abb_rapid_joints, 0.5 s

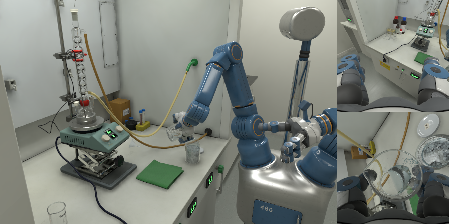R joints 23 -6 1 135 117 -84 133, 163 -448 168, -52 -57 -64, 27 60 -75, 65, tips 0 -42 115, 15 45 117, -15 45 117. L joints -14 -2 6 129 88 27 -23, 415 -35 319, 50 -81 -29, -83 -55 10, 115, tips 0 72 116, 15 -71 117, -15 -71 117. Torso joints 148. Camera 1144 0 637, -84 -43 -34, -46 89 0
T_ROB_R: MoveAbsJ [23.0,-5.7,1.4,134.6,116.6,-84.3,133.0], vmax, fine, tool0;
T_ROB_R: g_MoveTo 64.9;
T_ROB_R: Set_thumb [0.0,-42.4,115.2];
T_ROB_R: Set_index [15.2,45.4,117.0];
T_ROB_R: Set_middle [-15.1,44.7,117.4];
T_ROB_L: MoveAbsJ [-14.1,-1.7,5.7,128.6,87.5,27.2,-23.1], vmax, fine, tool0;
T_ROB_L: g_MoveTo 114.6;
T_ROB_L: Set_thumb [0.0,72.0,115.6];
T_ROB_L: Set_index [15.2,-70.7,117.3];
T_ROB_L: Set_middle [-15.2,-70.7,117.3];
Set_torso [147.9];

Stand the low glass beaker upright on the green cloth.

T_ROB_R: MoveAbsJ [27.8,4.3,-4.9,116.9,132.0,-88.6,97.7], vmax, fine, tool0;
T_ROB_R: g_MoveTo 49.9;
T_ROB_R: Set_thumb [0.0,-22.7,109.4];
T_ROB_R: Set_index [14.8,27.3,114.0];
T_ROB_R: Set_middle [-15.1,26.5,113.4];
